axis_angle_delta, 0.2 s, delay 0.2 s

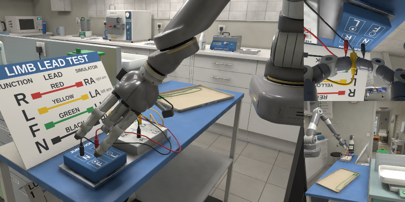R 546 297 126, 59 1 -80, 7 100 7, 5, tips 0 -16 158, 30 95 176, 0 12 160, -30 95 176. Base. Camera 299 857 409, 22 -92 -33, -97 -24 1

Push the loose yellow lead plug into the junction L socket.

position: 0.4 0.4 -3.5; rotation: -0.47 -0.85 0.25 3.0; gripper: 0.0; thumb: 0.0 1.4 -0.9; index: 0.0 0.1 0.0; middle: 0.0 -2.2 -1.5; ring: 0.0 0.0 0.0
